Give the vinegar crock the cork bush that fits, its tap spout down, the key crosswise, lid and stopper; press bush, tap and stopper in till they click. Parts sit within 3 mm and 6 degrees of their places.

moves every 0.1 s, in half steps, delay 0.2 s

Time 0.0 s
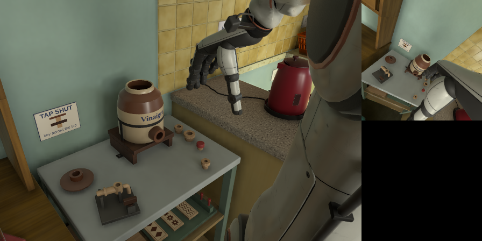C530 R524573409501600499440501580136t521485675i530648677m506649678r482650673l460647646e530501284

hold
B501495500
B504483500
B508467500
B512455500
B513450499
B513451499
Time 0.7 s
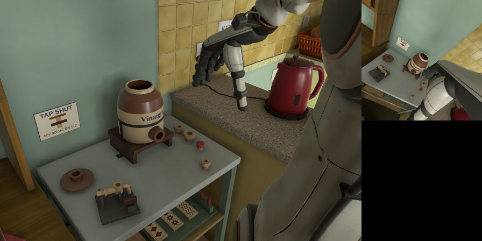C530 R532573418501600500440501580136t521484675i530648677m506649678r482650673l460647646e538501293

B510460500
B507472500
B503488500
hold
hold
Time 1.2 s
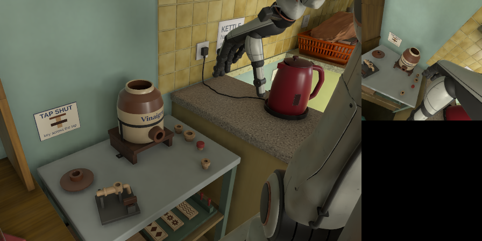C530 R545574434500600499440501580136t521485675i530648677m506649678r482650673l460647646e550501309

hold
hold
hold
hold
hold
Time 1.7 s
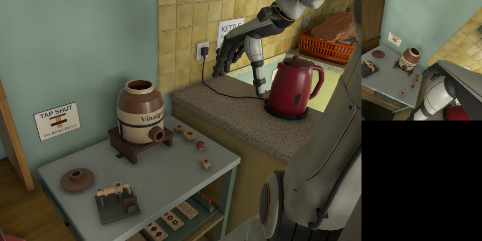C530 R544573433501600499440501580136t521484675i530648677m506649678r482650673l460647646e550501308

hold
Ri501500500r500489502l500498501
Ri502500500m502500500r500447494l502472509
Ri503500500m503500500r502413457l508428497
Rr504429429l510415458
Rr502470435l506447433
Rr501496468l502485452
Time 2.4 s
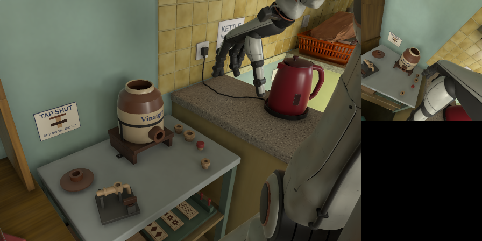C530 R544573433501600499440501580136t521484675i533648677m508649678r484560628l468569638e550501308

Rl500501479
Rr500500497l501501494
R497504510500496500500t500505501i501492501m500494500l501501496
R493512526500488500500t500511501i501486501m500489500
R490528549500480500500t500512501i500487500m500488500
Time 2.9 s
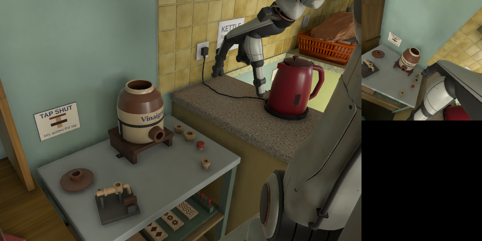C530 R543574434501600500440501580136t521486676i533645678m509647678r485557595l470555586e550501309

R486544572500474500500t500513500i500489500m500488500l500500499
R481556587500470500500t500512500i500488500m500488500
R478566595501470502500t500512500i500488500m500488500
R478574595501472502500t500513500i500489500m500488500
R475578594503472501500t500512500i500488500m500488500
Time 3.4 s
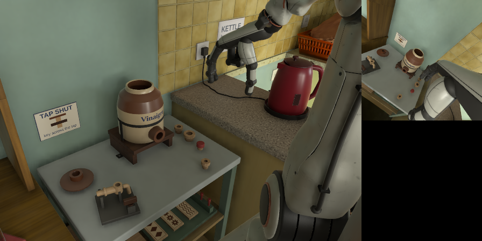C530 R539586453501600498422502563097t522507677i534623678m508627678r486557594l469555585e555498337

R472576591503474501500t500510500i500495500m501488500
R471576589503476503500t500503500i500495500m501495500
R469580585505478502500t500503500i500498500m500496500
R467582584504478500500t500499500i500499500m500499500
R464580581504478500500t500506500i500497500m500496500r500500498l501500499
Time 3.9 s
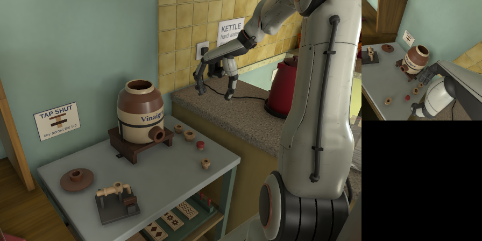C530 R532605475501600498410502544072t522519677i534612678m509613678r486557594l469555585e557508373

R460582578503478503500t500502500i500499500m500499500r500500499l501500500
R458586577503478503500t500504500i500498500m500498500l501500500
R454586572503480501500t500499500i500501500m500501500
R449586566504480500500
R445584561505482502500
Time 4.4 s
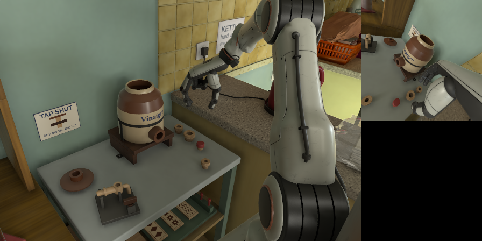C530 R522628497501600498403501524065t522523677i534610678m509609678r486557593l470555584e554531401

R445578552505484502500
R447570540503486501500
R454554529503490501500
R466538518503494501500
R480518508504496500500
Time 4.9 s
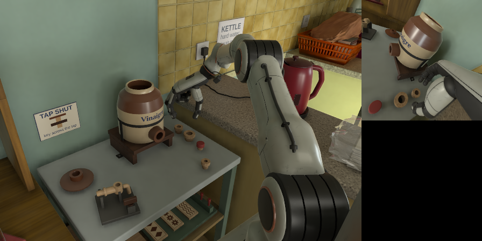C530 R508650511501600498400501508067t522522677i534611678m509611678r486557593l470555584e547560416

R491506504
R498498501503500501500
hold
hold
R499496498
